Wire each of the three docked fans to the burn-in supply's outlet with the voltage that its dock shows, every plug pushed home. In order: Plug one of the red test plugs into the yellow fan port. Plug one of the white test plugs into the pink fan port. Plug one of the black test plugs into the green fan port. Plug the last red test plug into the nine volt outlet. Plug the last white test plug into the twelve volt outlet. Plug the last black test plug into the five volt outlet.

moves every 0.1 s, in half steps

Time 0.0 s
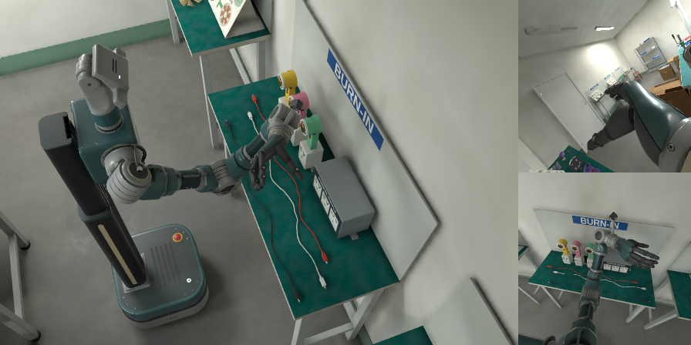C558 R515778416535511407413468463096t515488623i521606624m504606625r487607622l472604602e471848461

R496498502
B502505502
B506516509
B512532517
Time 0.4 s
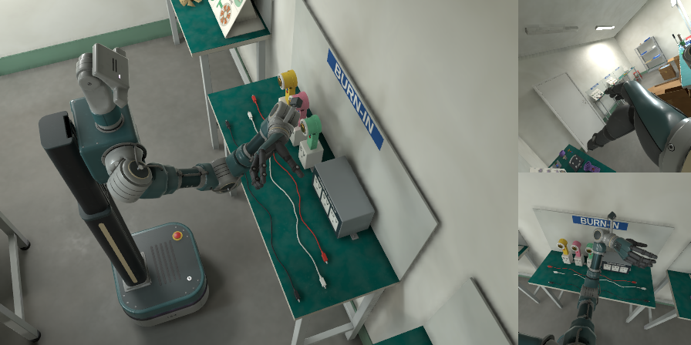C558 R515778417536512407413468462096t515488623i521606624m504606625r487607622l472604602e471848464

B517546525
B519554528
B519553528
B516544523
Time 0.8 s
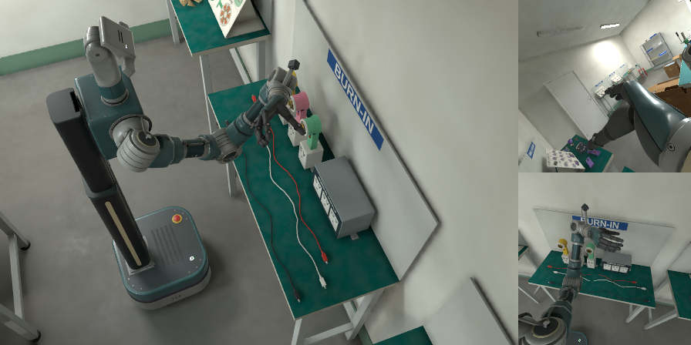C558 R518777455543511411417468455096t515488623i521606624m504606625r487607622l472604602e471848492

B511530516
hold
hold
hold
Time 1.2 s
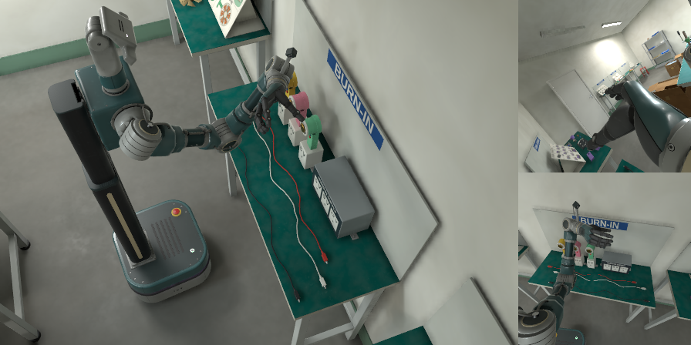C558 R518777461545512411417468454096t515488623i521606624m504606625r487607622l472604602e470848502

hold
hold
hold
hold
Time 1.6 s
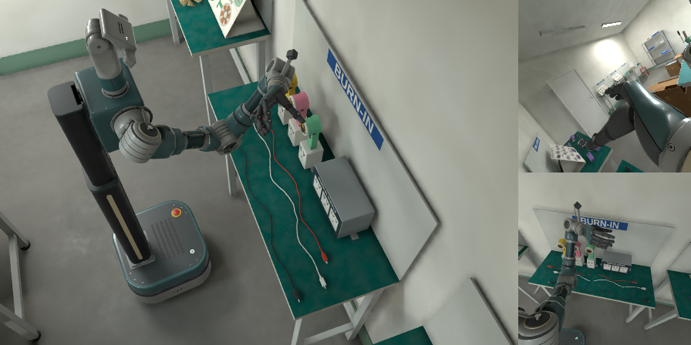C558 R519777461545511411417468454096t515488623i521606624m504606625r487607622l472604602e470848501

hold
hold
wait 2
Rm500499500
Ri498500500m500485500r500492501l500499501
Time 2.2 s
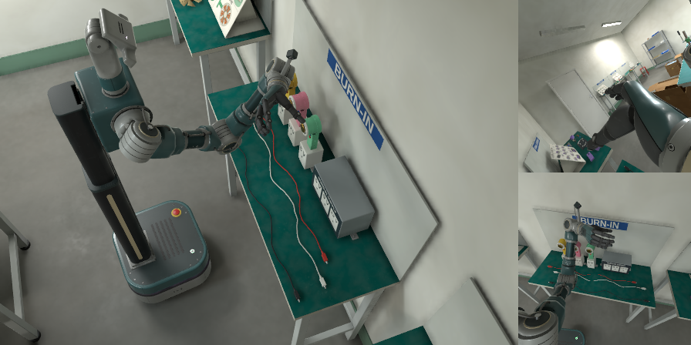C558 R519777461545512411417468454096t515488623i521606624m504606625r487607622l472604602e471848502

Ri496500500m500453485r500462496l502480507
Ri495500500m501445465r502438471l505448498
Rm502460454r502448450l507438471
Ri498500500m502484465r503476452l505461452
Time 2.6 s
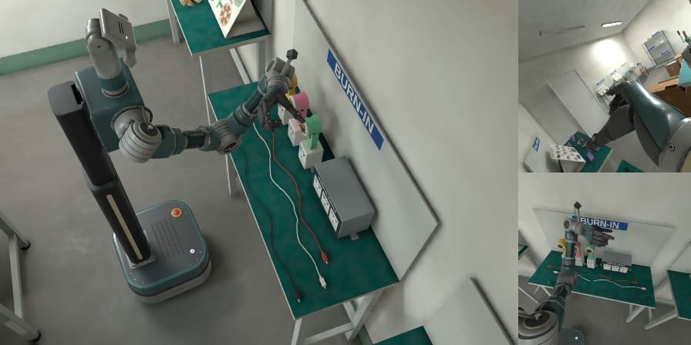C558 R519777461545511411417468454073t515488623i516604624m505548591r489544593l477551599e471848502

Rl502488464
Rl500501484
Rr500500498
R496500504496496498500t500505501i500495501r500500499l500500497e501508490
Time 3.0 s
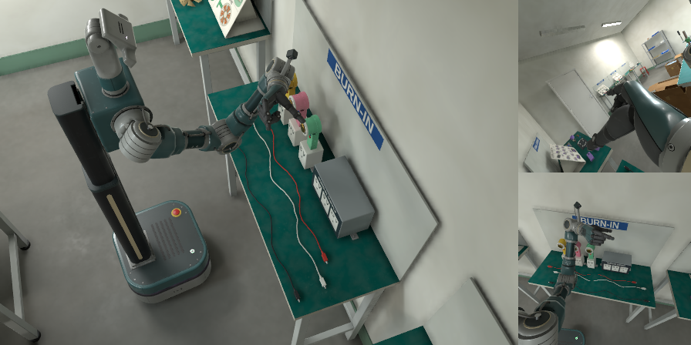C558 R519777461545512411417468454072t515488623i515605624m506544575r490540567l479539562e471848502

R497500508491490495500t500511501i500489501e501520470
R498502514483484492500t500512501i500488501e504534446
R498502518477478489500t500513500i500488500e502542432
R497506524473474489500t500512500i500487500e491546437
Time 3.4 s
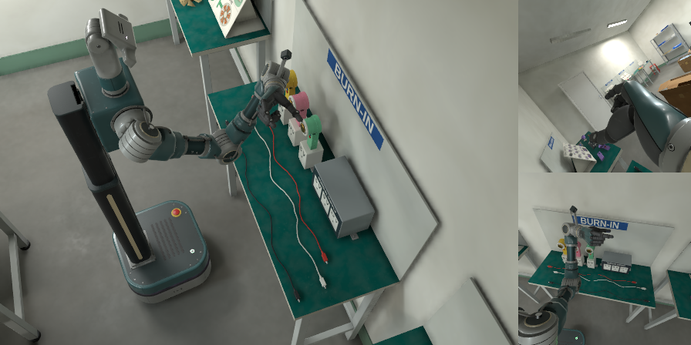C558 R519778464554500416421467449051t515501624i515591625m506544574r490540566l478539560e471854493

R497506526473472489500t500513500i500487500e490542430
R497506528473472489500t500513500i500487500e498534417
R499508526473472491500t500511500i500488500e503528406
R499510526471470491500t500509500i500490500e486530428
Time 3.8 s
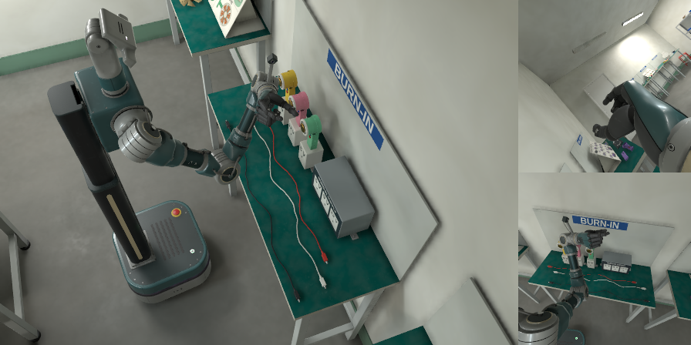C558 R520779469568481429429461441027t515517624i515574625m506544574r490540566l478539560e469862477

R497510528473470493500t500508500i500496500e472534448
R494510532473470493500t500501499i500496499
R496512532473470493500t501517496i502480495m500500498r500500498l501501498
R497514528473470493500t500502500i500499500m499500500r499500500l501500500
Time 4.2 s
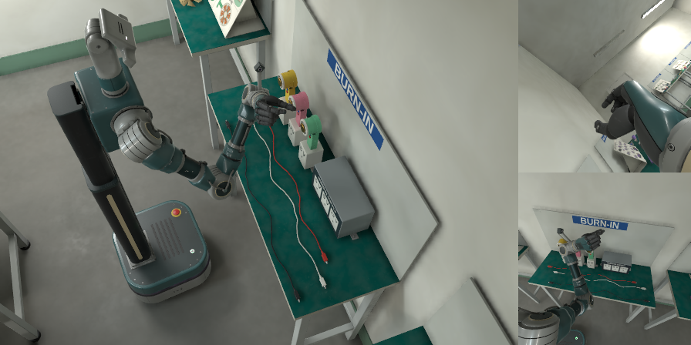C558 R521780476580466450440453436013t515526623i516564624m506544574r490540566l479539559e464868466

R497516528474470495500t501514497i501489497m500500499r500500499l500500499
R495516530474468497500t499494502i498510503m500500501r500500501l500500501
R494518532474468497500i499507502
R495520530474468497500i499509502
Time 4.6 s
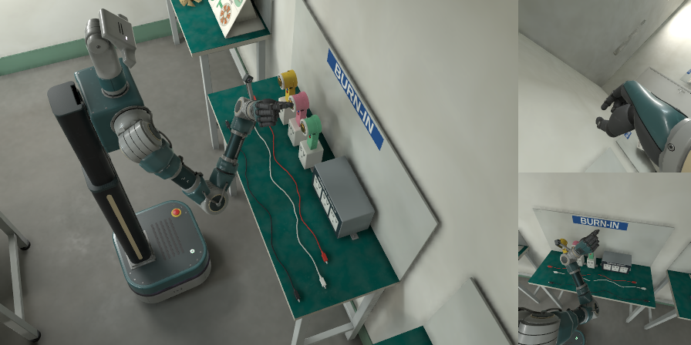C558 R521784482587457475453442433011t515528624i515565625m506544574r490540566l479539559e458871454

R494520532476468497500
R492522531476468499500e485492426
R492522531476468501500
R491524529476466501500
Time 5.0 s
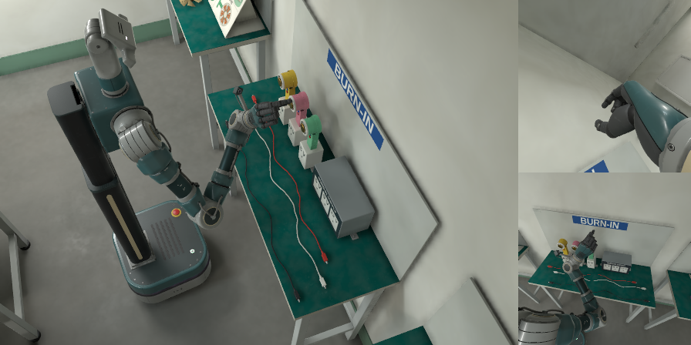C558 R520788489589455502467431435015t515525625i515568625m506544574r490540566l479539560e455870439

R491526529476466501500
R491528529478466501500
R491528529477468503500
R489528529477468505500
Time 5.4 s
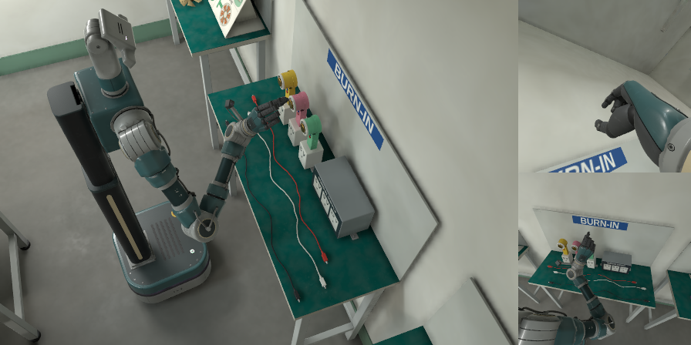C558 R519794496586459530483421441016t515525625i515568625m506544574r490540566l479539560e452866426

R489530527477466505500
R489532527479466506500
R489532527479466508500
R487532527479466510500e505448438
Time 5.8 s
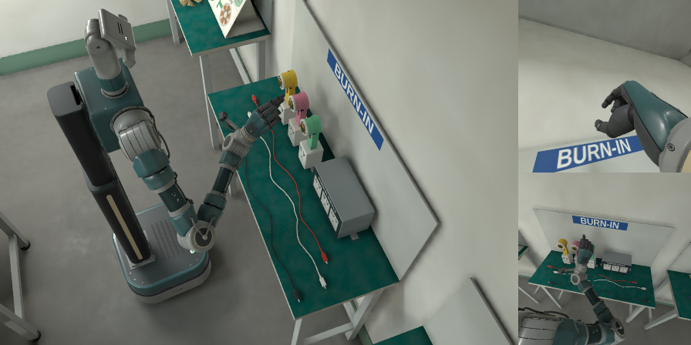C558 R517801502578469554499413451016t515525625i515568625m506544574r490540566l479539560e450859414

R485532524479466510500
R485534522479466510500
R485534522479466512500
R485534522480466512500
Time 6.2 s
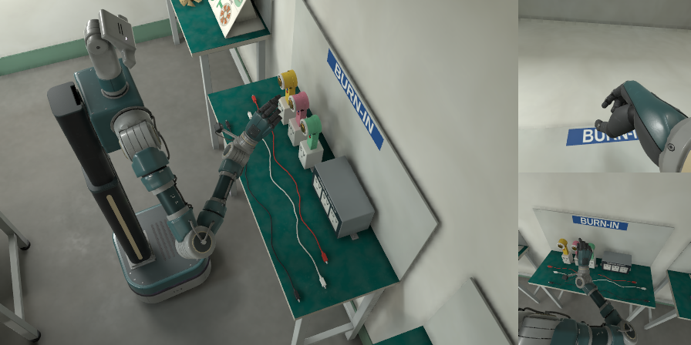C558 R515808507564484575516407466016t515525625i515568625m506544574r490540566l479539560e452848403

R485534522480468514500
R486536520480468514500
R486534520480468516500
R484534518480468518500
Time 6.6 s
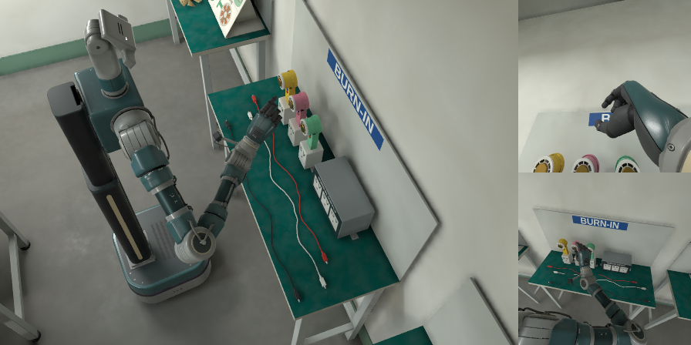C558 R512816512546500589531406484016t515525625i515568625m506544574r490540566l479539560e453839397

R484534518480470518500
R484534518480470518500
R484534518480472520500
R484534516477474522500
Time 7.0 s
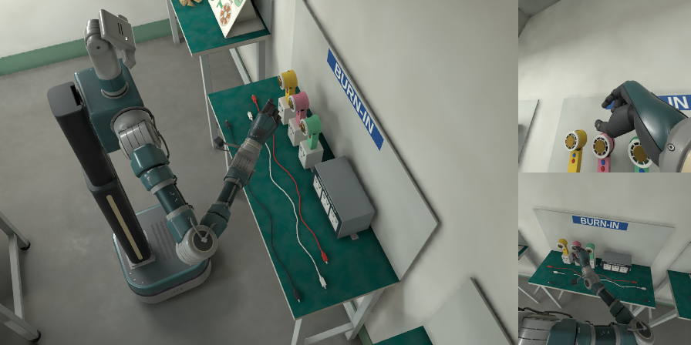C558 R508824516526517595544410504016t515525625i515568625m506544574r490540566l479539560e455831394

R484534516477474522500
R484534516475476521500
R484534518475478523500
R484534518475480523500
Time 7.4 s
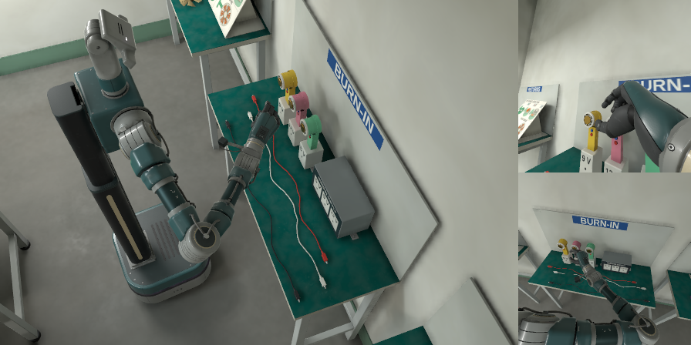C558 R505832519505535593555421527016t515525625i515568625m506544574r490540566l479539560e458824394

R484534518473482525500
R484534516471488525500
R484532518469492527500
R484534518469496527500
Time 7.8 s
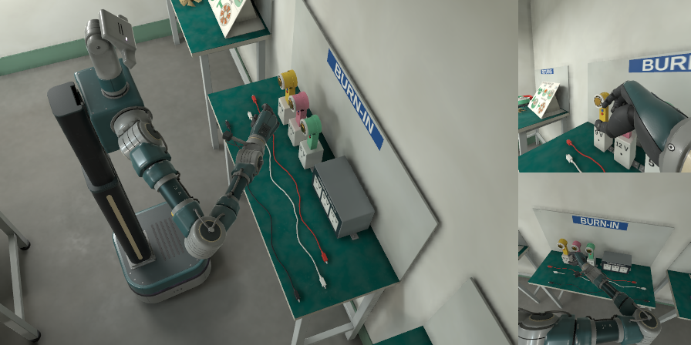C558 R502840522489552585564439546016t515525625i515568625m506544574r490540566l479539560e463819395

R486532520469502525500
R483534522469508523500
R483534524469514523500
R485534524471518521500
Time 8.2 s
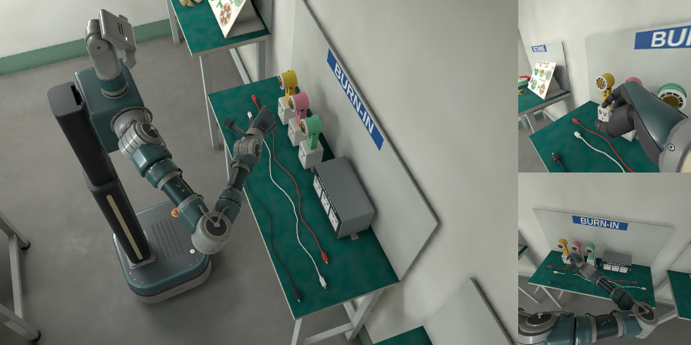C558 R499847526482566573575461554016t515525625i515568625m506544574r490540566l479539560e467820398

R487534525474524519500
R487532525478530516500
R485532524482534514500
R483530526487536511500
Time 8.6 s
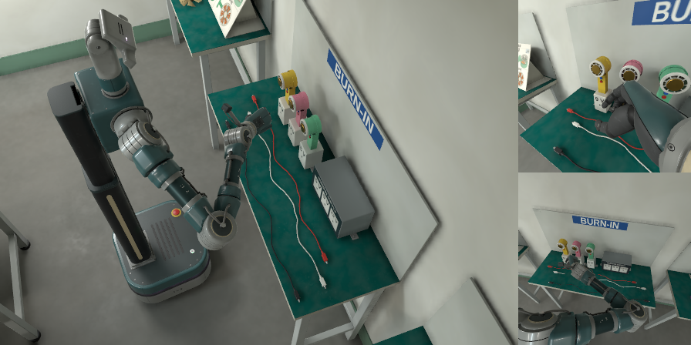C558 R497854530486574566588479543016t515525625i515568625m506544574r490540566l479539560e469832406

R483530528489538511500
R480532530493540509500
R476534531497540508500
R470536533501540508500
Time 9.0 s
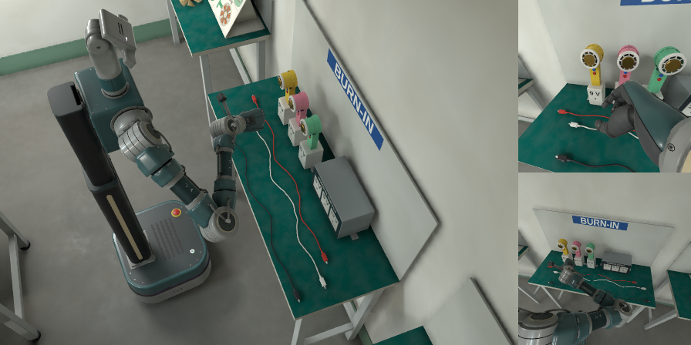C558 R495861536498577564597487518016t515525625i515568625m506544574r490540566l479539560e469848419

R466538534503540508500
R459542538505540509500
R453546539507538507500
R443552540509538507500
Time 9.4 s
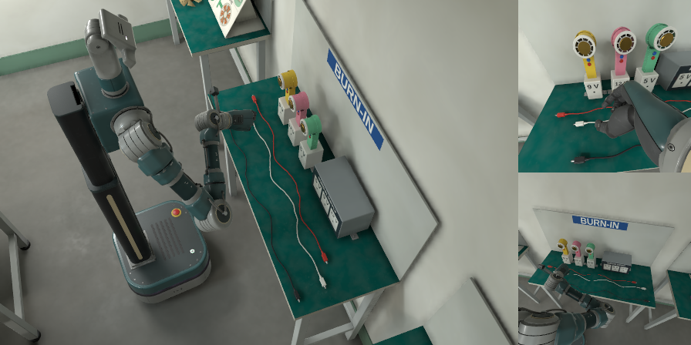C558 R489868542509575566600493494016t515525625i515568625m506544574r490540566l479539560e461865436

R433558538511538505500
R433554537512534503500
R444544528510528499500
R464528516506518499500e461520526
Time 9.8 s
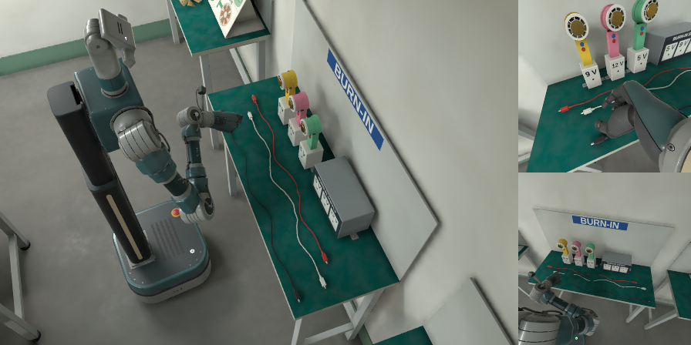C558 R476879551525569568595498468016t515525625i515568625m506544574r490540566l479539560e446877449

R483514506
hold
hold
hold
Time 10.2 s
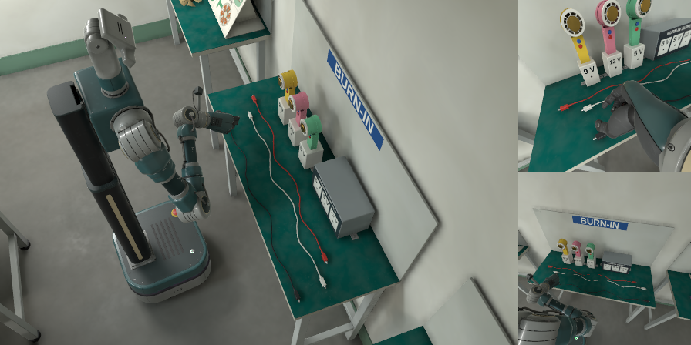C558 R475881551527568568593498464016t515525625i515568625m506544574r490540566l479539560e444877450

hold
R496500502
R503500510502496500500
R511502525502490500500
R527504547500480498500
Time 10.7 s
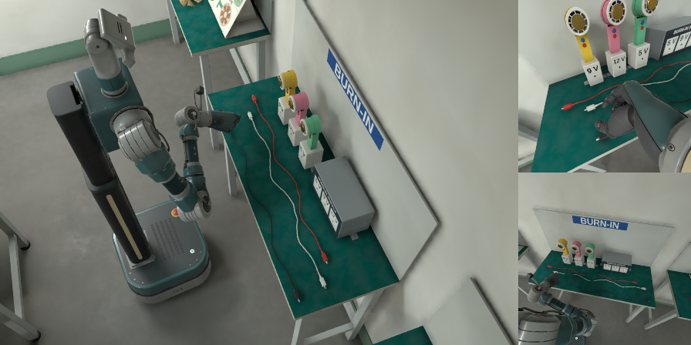C558 R476881555524568569595498469016t515525625i515568625m506544574r490540566l479539560e445877450

R537508567500470498500e550480518
R545512580500464500500e562474521
R547514584500462500500e561470525
R545514582502460500500e559468527
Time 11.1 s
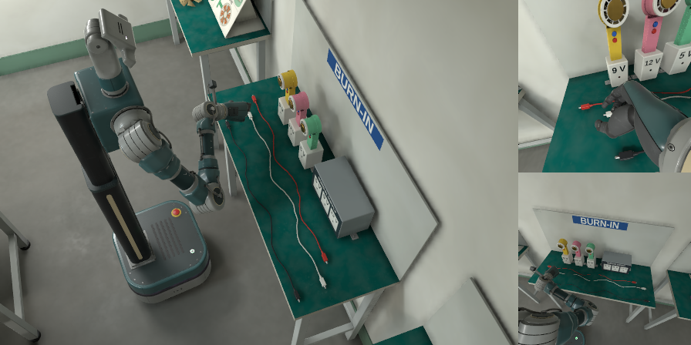C558 R485884570507568573600497493016t515525625i515568625m506544574r490540566l479539560e456873455

R541516577502460500500e557464527
R538518569500460500500e556462525
R533518560500462500500e552460522
R525518547502466500500e544464517
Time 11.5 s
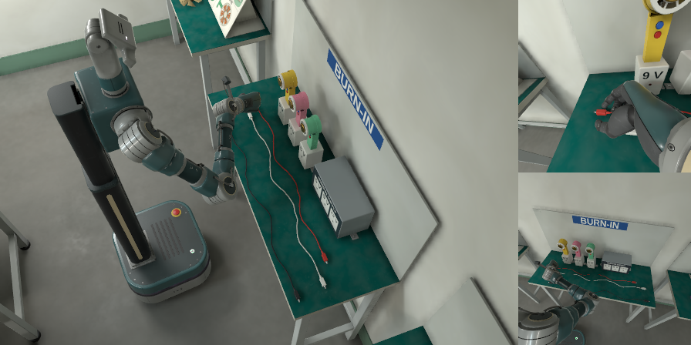C558 R492888584488568572598498519016t515525625i515568625m506544574r490540566l479539560e467866460

R518518532502474500500
R510514517500484500500
R503508506
R498502502
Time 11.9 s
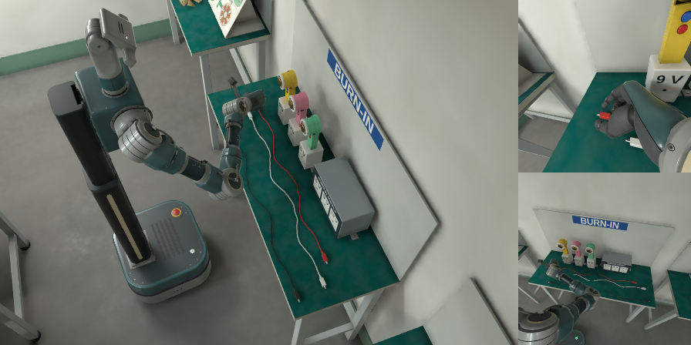C558 R494890587481568571596498528016t515525625i515568625m506544574r490540566l479539560e471862462

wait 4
R496498502
hold
hold
hold
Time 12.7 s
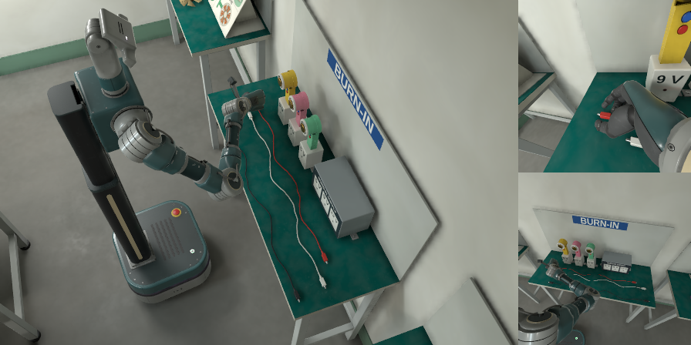C558 R494890587481568571596498528016t515525625i515568625m506544574r490540566l479539560e471862462

R506518503500504500500
R516534504500508500500
R514540502500508500500
R508528501
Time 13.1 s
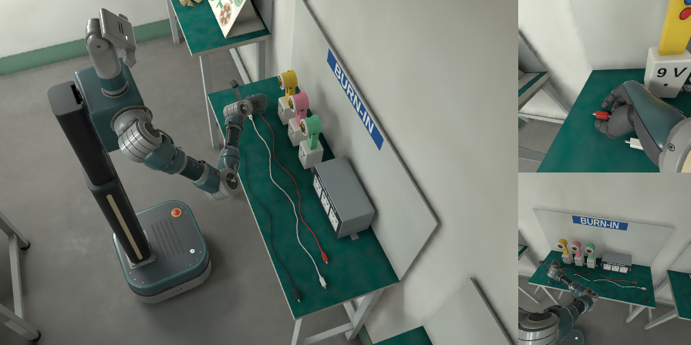C558 R496895587483568572597498525016t515525625i515568625m506544574r490540566l479539560e469864463

R502518500
R500510502
R498506502
hold
hold
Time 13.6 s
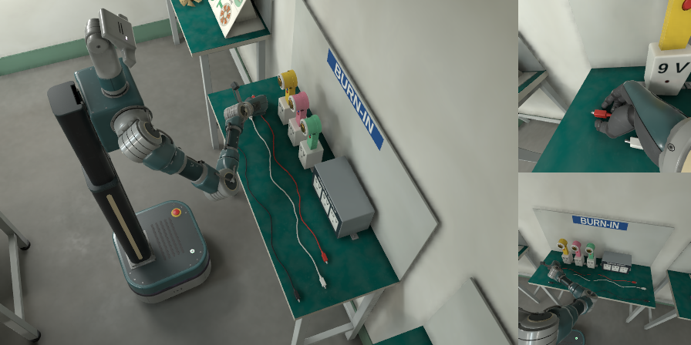C558 R497898587484568572597498524016t515525625i515568625m506544574r490540566l479539560e468865464

hold
Rt500504500i500497500
Rt500506500i500495500
Rt500506500i500495500
Rt500506500i500495500
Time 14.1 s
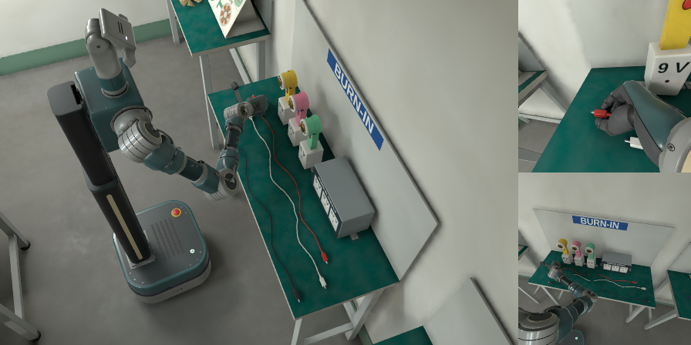C558 R497898587484568572597498524008t516530625i515563626m506544574r490540566l479539560e468865464

Rt499505500i500495500
Rt499505500i500494500
Rt500506500i501494500
Rt499504500i500499500
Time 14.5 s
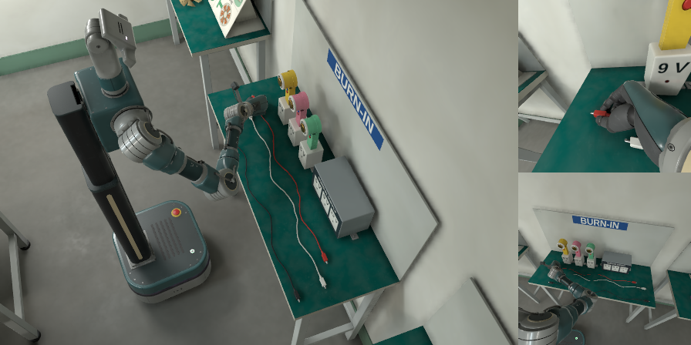C558 R497898587484568572597498524002t516534626i516559626m506544574r490540566l479539560e468865464

Rt500511497i502490497m500500499r500500499l500500499
Rt501518493i503482493m500500497r500500497l500500497
Rt501515495i503485495l501500497
Rt500513496i502487496m500500497r500500497
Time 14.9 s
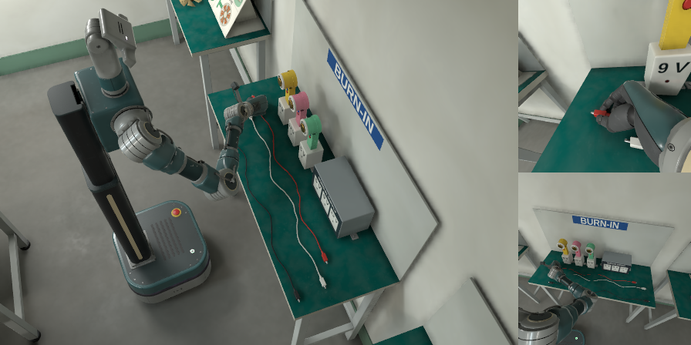C558 R497898587484568572597498524000t516536625i516558626m506544572r490540564l479539557e468865464

Rm500500497r500500497l501501498
Rm500500497l501501498
Rm500500497r500500497l500500498
Rm500500497l500500498
R492490497500502500500m500500497r500501497l500500498
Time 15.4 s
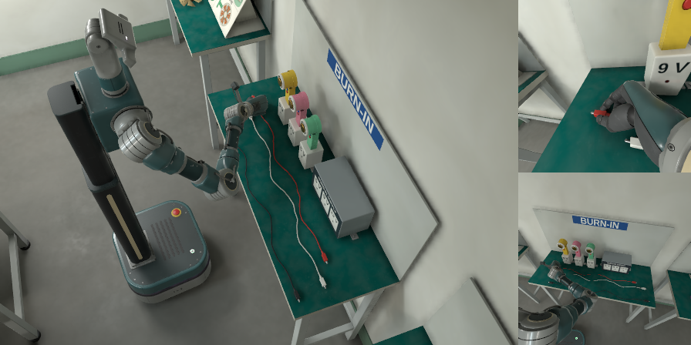C558 R497898587484568572597498524001t515536625i516559626m506544567r490540560l479540554e468865464

R485472492502506502500e499500492
R479458490505514505500m500500497r500501498l500501498e489510491
R478456485509526507500e470524497
R478460483511536509500t501514495i502485495m500501498r499501498e453534503
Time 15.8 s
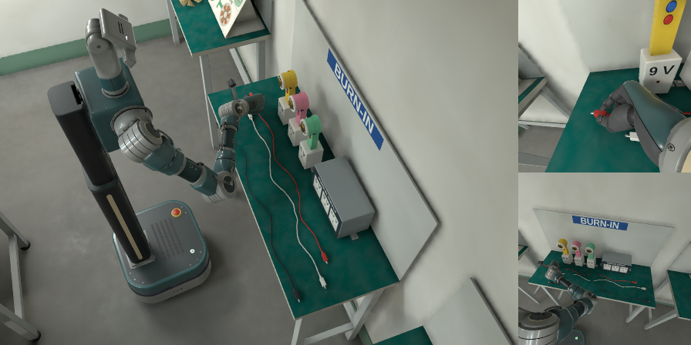C558 R494891585489565575599500515001t515536625i516558626m506544564r490541557l479541552e465867462

R482464482511538511500t502516494i503483494l500501499
R486470482511538513500t502519493i503481493r500501499
R490474481511538513500t502521492i503479491r500501499
R490476479511540513500t502523491i503477490
